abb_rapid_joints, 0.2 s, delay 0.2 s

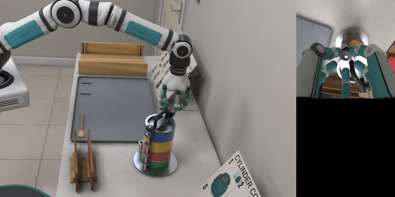R joints 32 49 59 0 72 116, 646 -362 244, -1 0 -100, -85 -53 0, 36, tips 0 -26 146, 25 -8 146, 16 21 146, -15 21 146, -25 -8 146. Torso joints 697. Base. Camera -69 -1286 997, 46 71 -53, 87 -49 9
MoveAbsJ [31.8,49.1,59.1,0.0,72.1,116.4], vmax, fine, tool0;
g_MoveTo 36.4;
Set_thumb [0.0,-26.4,146.2];
Set_index [24.8,-8.4,146.4];
Set_middle [15.7,20.7,146.4];
Set_ring [-15.0,21.4,146.3];
Set_little [-25.1,-8.2,146.1];
Set_torso [697.1];
Set_base [0.0,0.0,0.0];

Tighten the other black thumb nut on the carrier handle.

MoveAbsJ [31.8,50.5,60.1,0.0,69.8,116.9], vmax, fine, tool0;
g_MoveTo 36.6;
Set_thumb [0.0,-27.0,146.4];
Set_index [25.5,-8.5,146.8];
Set_middle [16.0,20.6,146.1];
Set_ring [-15.2,21.5,146.3];
Set_little [-25.4,-8.6,146.4];
